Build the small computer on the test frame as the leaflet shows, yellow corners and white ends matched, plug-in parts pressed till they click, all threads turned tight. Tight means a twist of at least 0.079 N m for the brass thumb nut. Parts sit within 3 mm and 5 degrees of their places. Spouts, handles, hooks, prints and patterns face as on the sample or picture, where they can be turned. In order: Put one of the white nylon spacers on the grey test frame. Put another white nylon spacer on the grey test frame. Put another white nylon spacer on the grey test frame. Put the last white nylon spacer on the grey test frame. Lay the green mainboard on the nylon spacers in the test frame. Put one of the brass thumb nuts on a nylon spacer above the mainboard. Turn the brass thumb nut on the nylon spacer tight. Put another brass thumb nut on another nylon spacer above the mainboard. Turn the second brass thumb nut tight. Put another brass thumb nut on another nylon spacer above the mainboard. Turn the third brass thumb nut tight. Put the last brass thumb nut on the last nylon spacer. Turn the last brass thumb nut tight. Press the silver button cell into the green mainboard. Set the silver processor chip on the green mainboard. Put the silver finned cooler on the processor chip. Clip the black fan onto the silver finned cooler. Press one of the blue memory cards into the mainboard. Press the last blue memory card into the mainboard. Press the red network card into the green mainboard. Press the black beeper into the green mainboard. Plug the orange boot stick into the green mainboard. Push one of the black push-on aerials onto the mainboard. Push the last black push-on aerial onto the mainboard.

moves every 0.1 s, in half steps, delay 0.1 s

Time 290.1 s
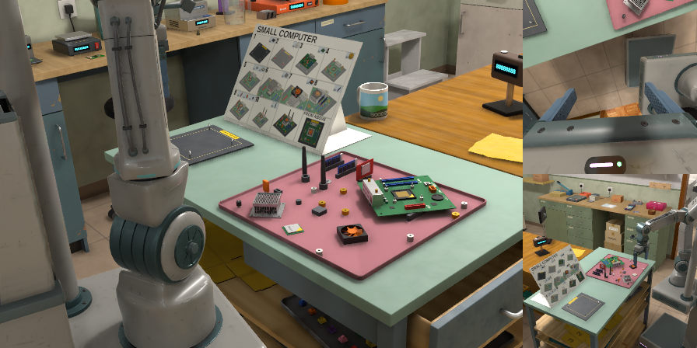C525 R444592543500600500545500411110e455526456

hold
R514498486
R535492463
R560486439
R577484421
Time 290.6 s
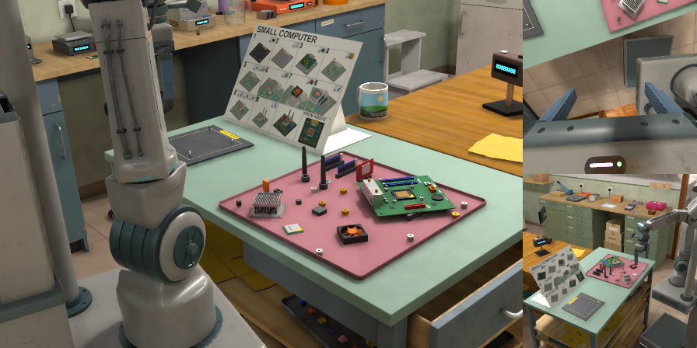C525 R448592538500600500545500411110e453526452

R588482411
R591482408500502500500
R593482407
R594482409
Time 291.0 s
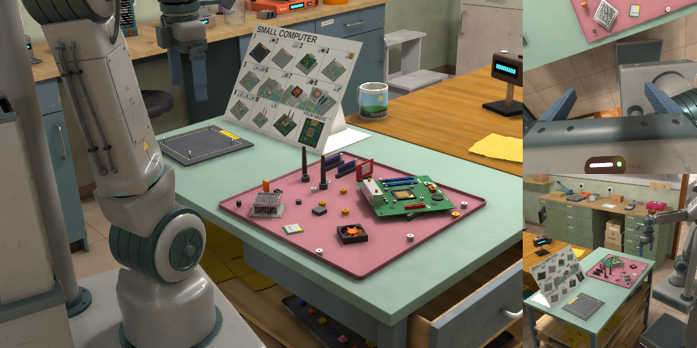C525 R466588520500600501545501411110e443528436

R591482408497502499500
R591482408
R593482407
R593482407
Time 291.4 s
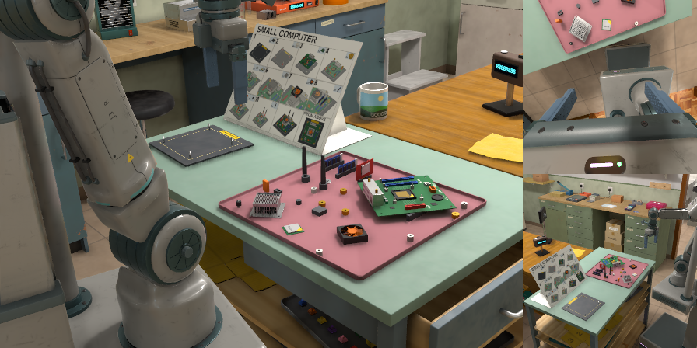C525 R484584501500600501544501410110e437530428

R593482407499502498500
R594480409
R596480408
R596482408497502499500e524492508
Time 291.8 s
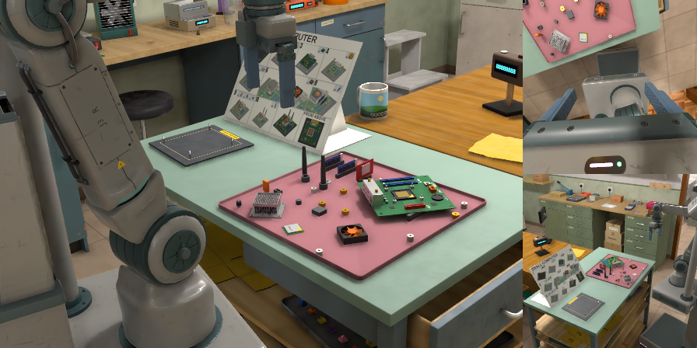C525 R503581482500600501543501410110e435531426

R594482409
R592482409
R582484422
R566488436
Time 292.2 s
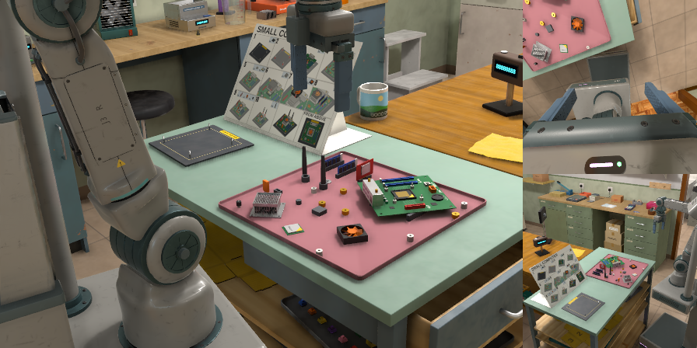C525 R521577463500600501543501410110e440529428

R543492460
R519496482
hold
hold
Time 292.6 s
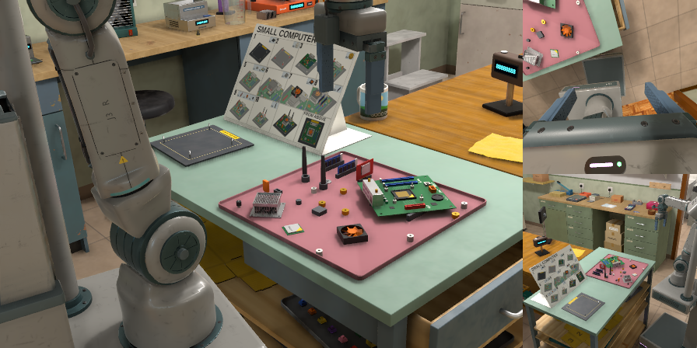C525 R528576456500600500543500410110e445528432

hold
B499500503
B499500509
R500500500 B498500517
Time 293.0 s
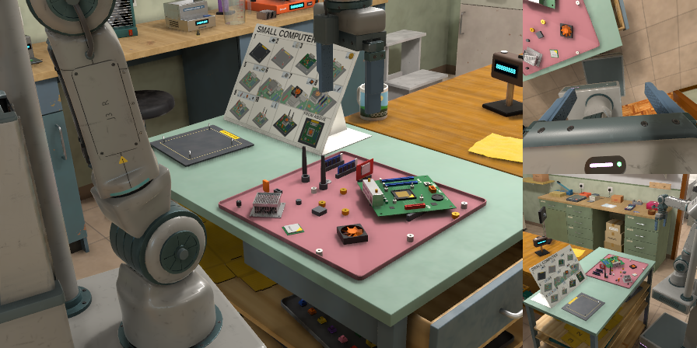C525 R528576456500600500543500410110e444528431

B497500524
B495500530
B494500535
B494500541
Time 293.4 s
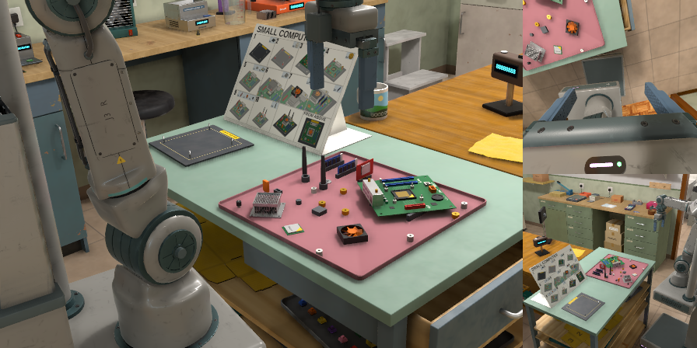C525 R525576461500600500549500413110e444528431

R501500502 B493500546
B492500552
B491500557
B490499562
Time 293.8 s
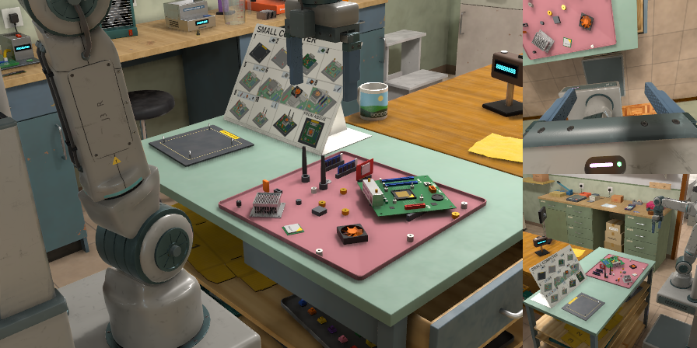C525 R519576471500600500560500420110e443528430

R500500500 B490499567
B489499571
B488499575
B487499578
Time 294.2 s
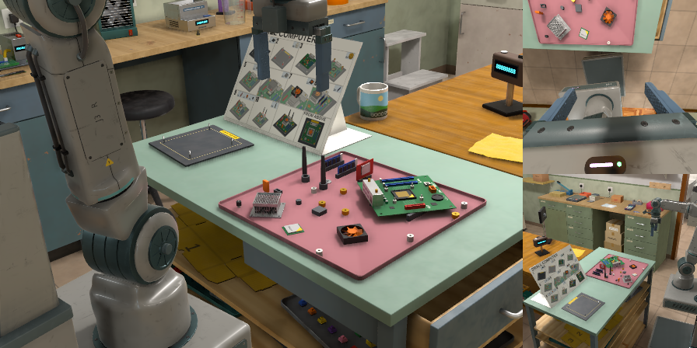C525 R508576483500600500574500433110e441528428

B487499582
B487499585
R500500500 B487499587
B487499589
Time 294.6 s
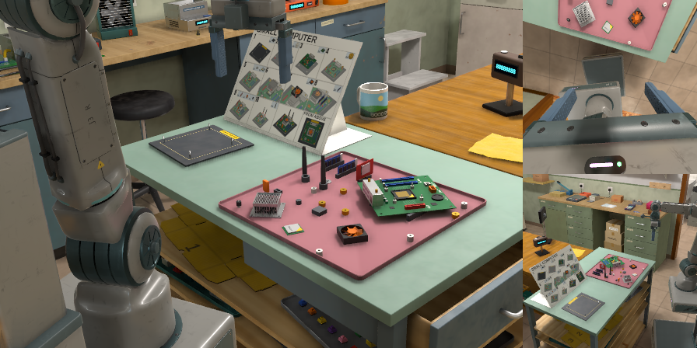C525 R492576494500600500588500452110e439528424

B486499590
B486498591
B486498592
B486498592
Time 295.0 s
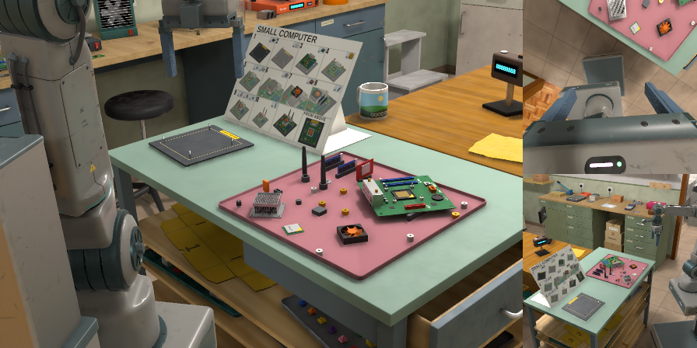C525 R472576501500600500597500476110e439528421

B486498590
B486498589
R500500500 B486498588
B486498586
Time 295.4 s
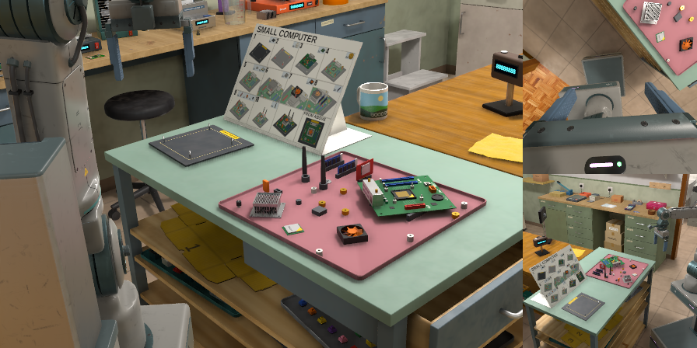C525 R450576503500600500600500502110e439528417

B487498583
B488499580
B488499577
B489499574
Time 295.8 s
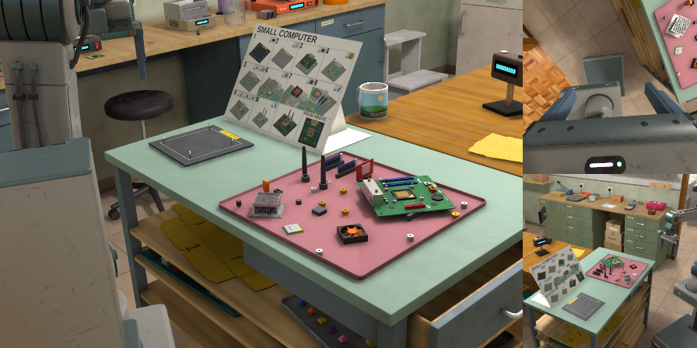C525 R430576500500600500597500525110e440528413

B489499571
B490499567
B490499562
B491499557
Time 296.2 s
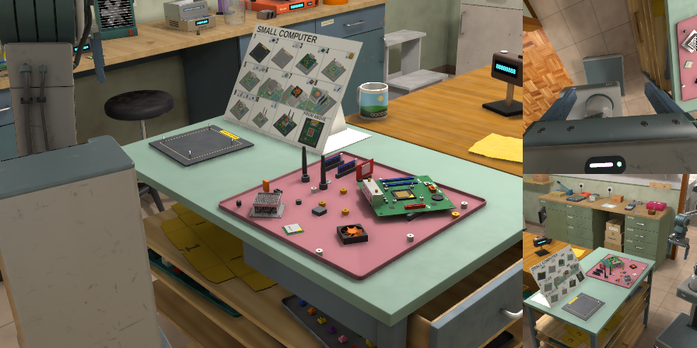C525 R415576493500600500590500544110e441528411

B492499552
B493499547
B494499541
B495499535
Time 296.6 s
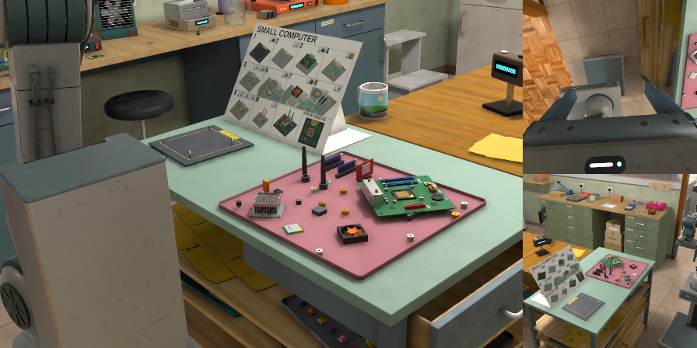C525 R405576487500600500582500557110e443528409

R503500501 B496499529
B497499523
B498499517
B499499510
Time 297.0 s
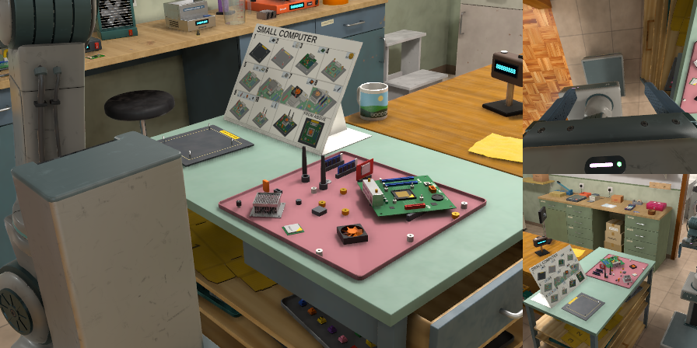C525 R400576483500600500578500563110e444528408

B501499505
B510499501
B525499501
B541499503
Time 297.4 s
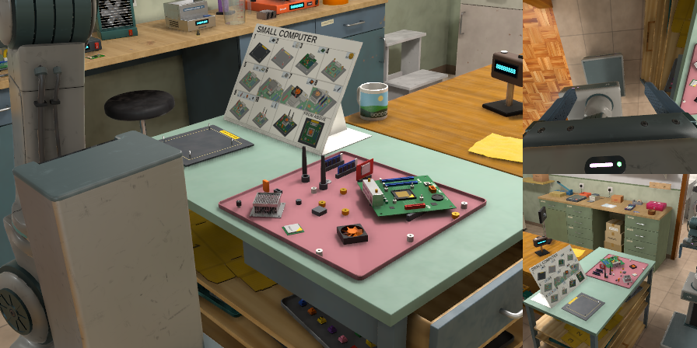C525 R399575484500600501577500563110e443528409

B553500508
B558500509
B556500508
B549501508
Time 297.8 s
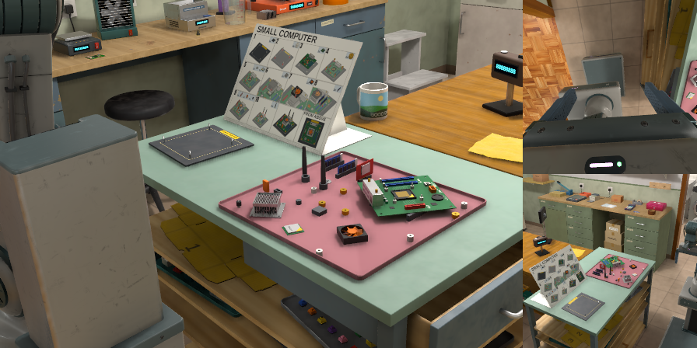C525 R384576501500600500578500563110e430528423

B536501507
B520501506
B506501502
B501501496
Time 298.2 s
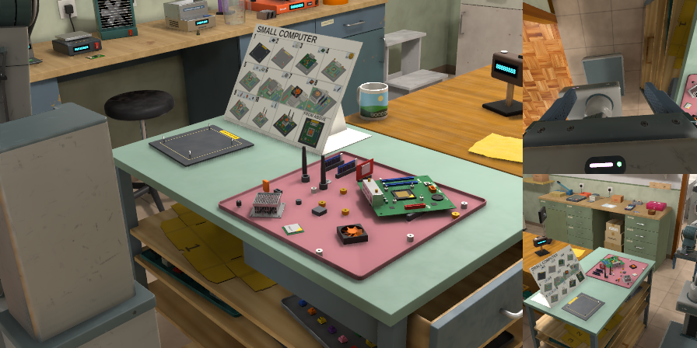C525 R374576511500600500577500564110e420528435

B501501486
B504501476
R501500502 B507501469
B509500464
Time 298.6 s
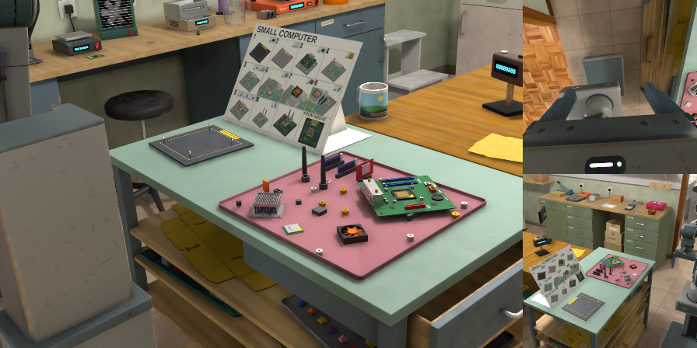C525 R377576512500600500579500561110e420528436

B510500459
B511500454
B512500449
R500500500500502500500 B513500444
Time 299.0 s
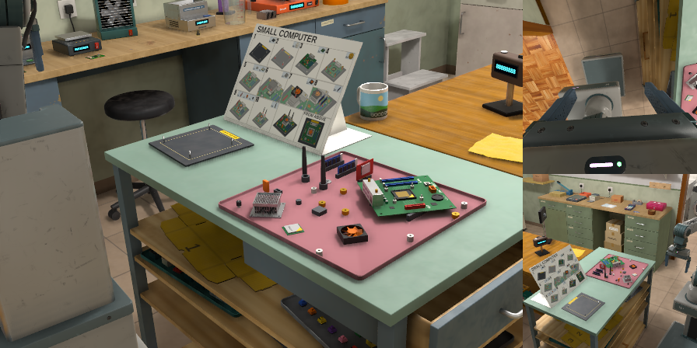C525 R385576519500600500586500551110e417528438

B515500438
B516500433
R501500502 B517499428
B518499424
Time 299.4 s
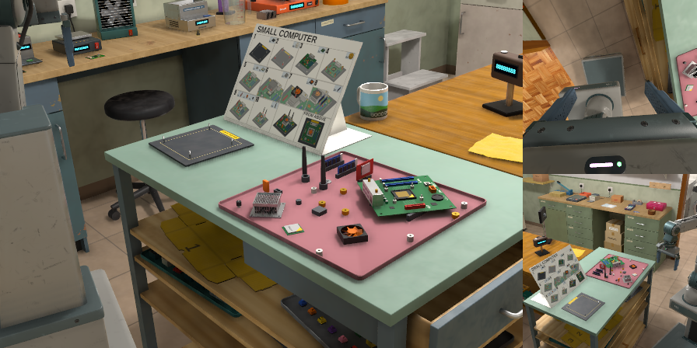C525 R397576528500600500594500534110e415528442

B519499420
B520499418
B520499414
B521499412
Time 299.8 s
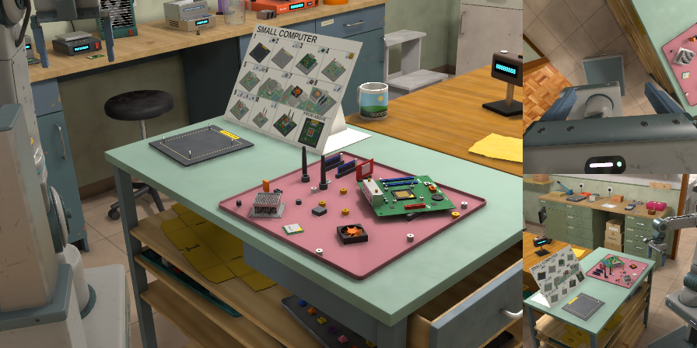C525 R414576535500600500599500512110e412528447

B521498410
B521498409
B521498408
B522498409
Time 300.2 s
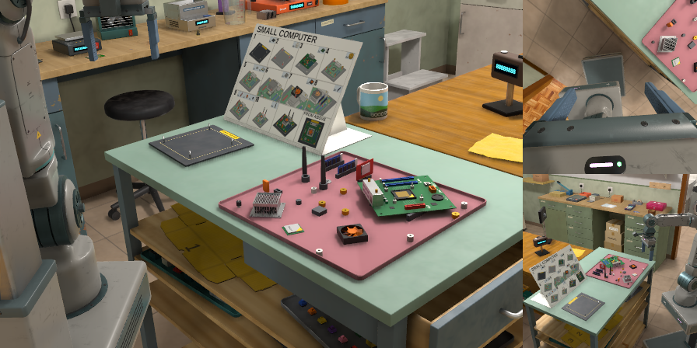C525 R435576539500600500599500487110e411528454

B522498409
B522498410
B521498412
B521498414
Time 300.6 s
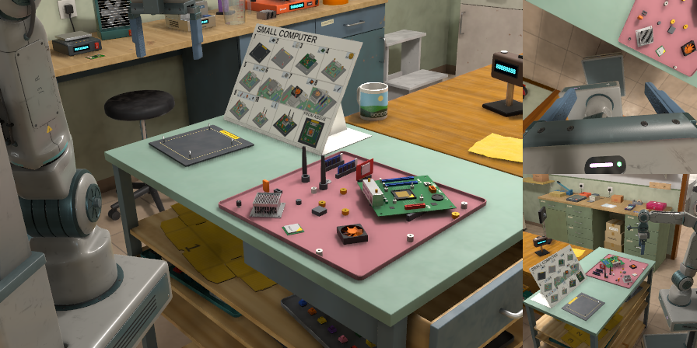C525 R457576537500600500592500462110e412528461

B520498416
B519498419
B518498423
B518498428
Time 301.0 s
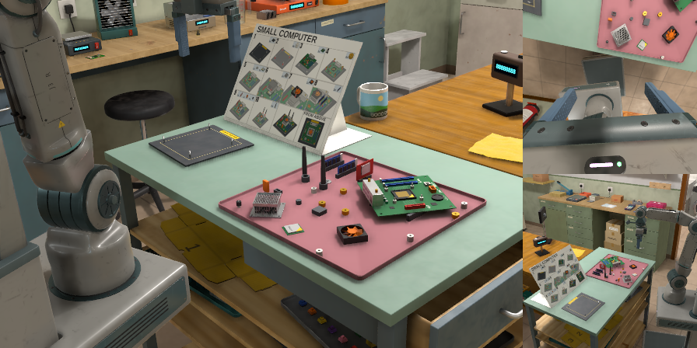C525 R475576530500600500581500441110e414528467

B517499432
B515499437
B514499441
B513499446
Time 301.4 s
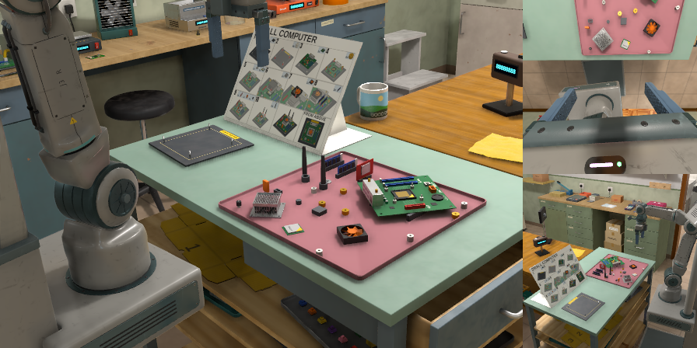C525 R489576521500600500568500427110e417528472

B512499452
B510499458
B508499463
B507499470
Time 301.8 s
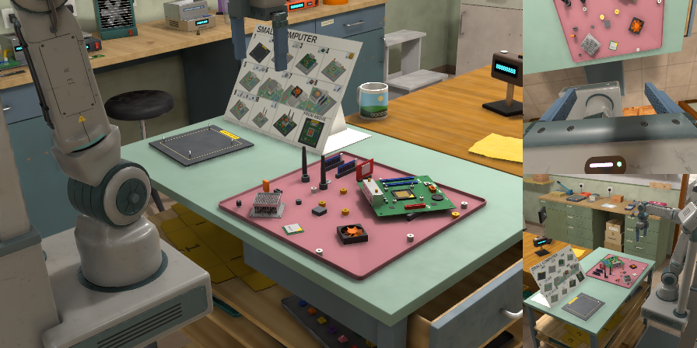C525 R498576514500600500558500418110e420528475

B506499477
B504499484
R499500503500498500500 B502499490
hold
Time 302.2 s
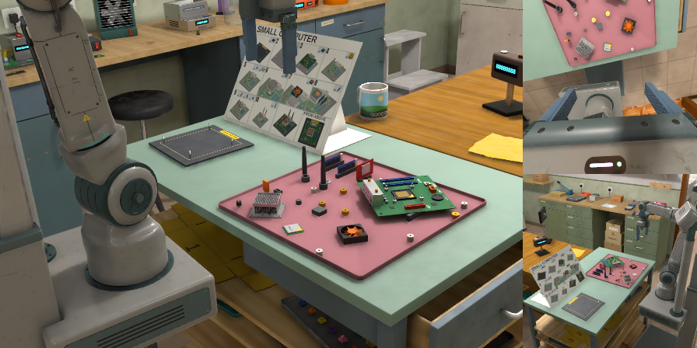C525 R501576510500600500553500415110e421528476

hold
hold
R504490511500500500460 B500500500
R509486522500500500460
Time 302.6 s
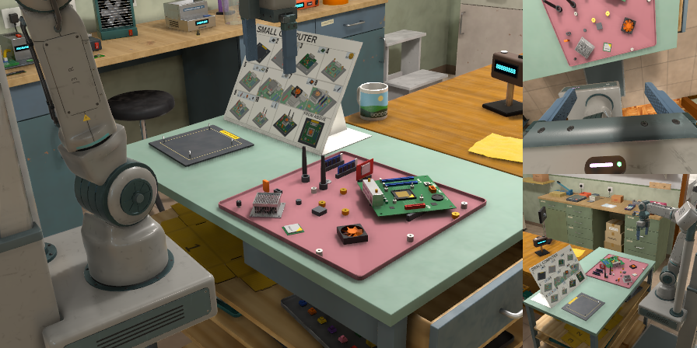C525 R501576510500600500553500415110e421528476

R516510537500500500460
R519544544500500500460
R523574553500500500464
R525590561
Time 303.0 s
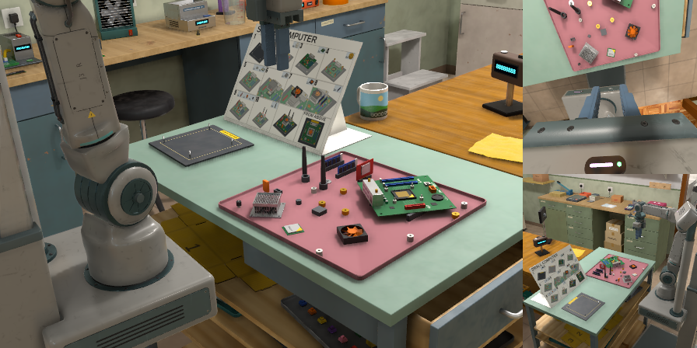C525 R505580518500600500553500415023e425527480

R529598564
R529600566
R527600567
R527600567
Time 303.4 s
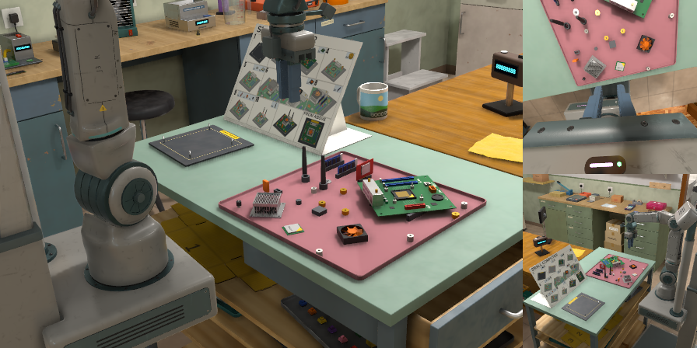C525 R510600531500600500553500415023e433526489

R529600564
R529600564
R527598565
R527598567
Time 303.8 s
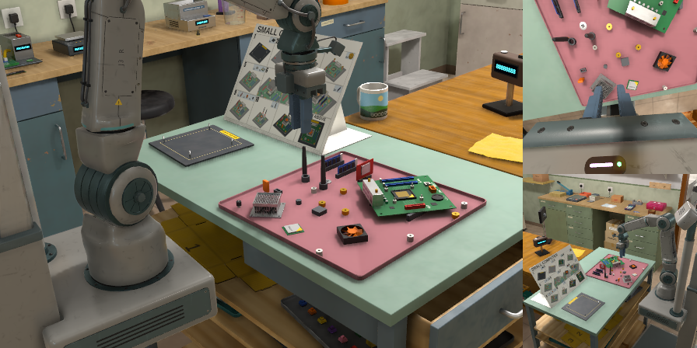C525 R516620545500600500553500415023e444527503

R525598561
R523596553
R517582539
R511564524
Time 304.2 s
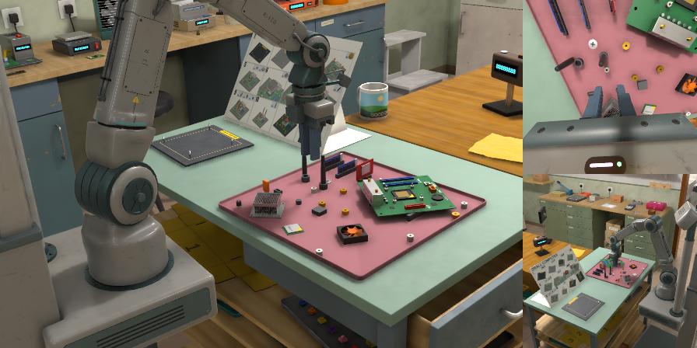C525 R521640556500600500553500415023e456533518

R505536509
hold
hold
hold
